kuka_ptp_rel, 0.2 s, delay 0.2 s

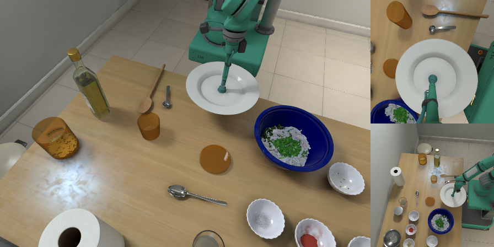R joints -17 -21 29 134 -9 34 -108, 347 87 98, 13 3 -99, -88 -45 -13, 0. Torso joints 505. Camera 922 152 698, -53 -19 -83, -37 93 2

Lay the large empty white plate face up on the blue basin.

; hold
